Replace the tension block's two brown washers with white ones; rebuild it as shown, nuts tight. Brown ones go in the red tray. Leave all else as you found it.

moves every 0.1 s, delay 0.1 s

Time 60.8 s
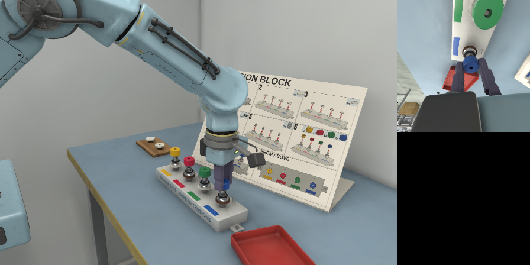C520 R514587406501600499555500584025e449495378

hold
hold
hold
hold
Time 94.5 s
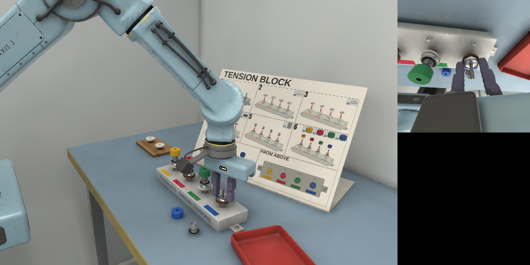C520 R513594411500600500578500438026e451492404

hold
R501502499
R501503499500500500474
hold
hold
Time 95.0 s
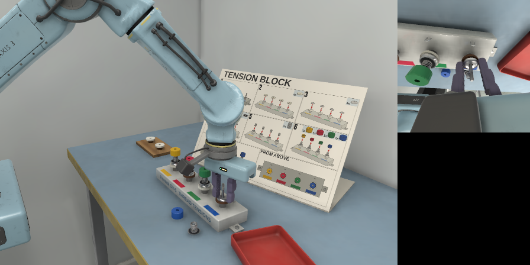C520 R514594411500600500578500438024e451492404

hold
hold
hold
hold
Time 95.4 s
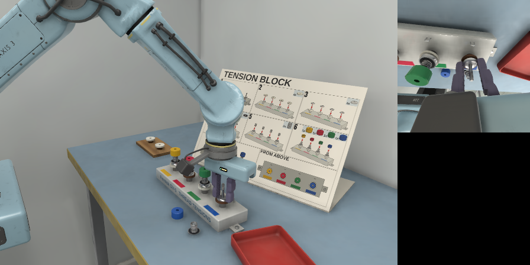C520 R514594411500600500578500438023e451492404

hold
R500494500
R500486500
R500480500
R500477500
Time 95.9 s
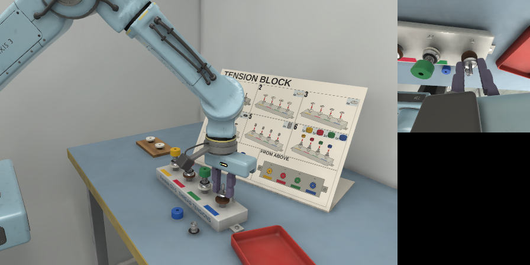C520 R514591411500600500578500438023e450491403

R500476500
R499478497500501500500
R497484487500505500500
R493492474500509500500
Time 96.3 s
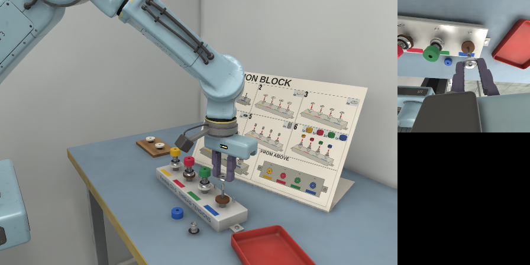C520 R513581410500600500577500437023e446486403

R490500460500514500500
R488507452500517500500
R489519457500516500500
R491531469500511500500
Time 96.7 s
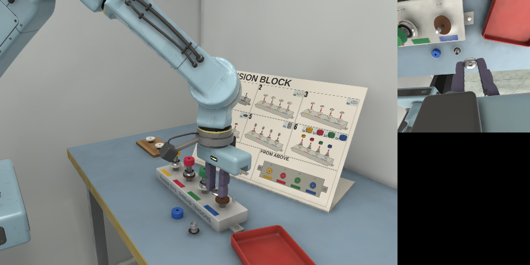C520 R509582392500600500562500422023e443483397

R495543483500506500500
R498548493
R500539500
R500526501
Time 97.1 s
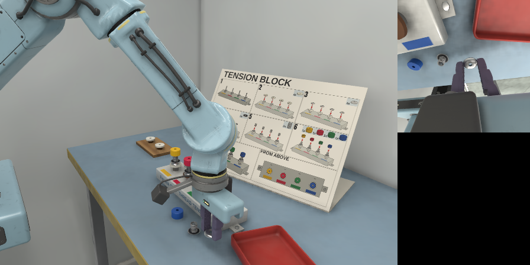C520 R507601386500600500556500417023e449491392

R500515500
R499510500500501500511
R500504500
R500501501
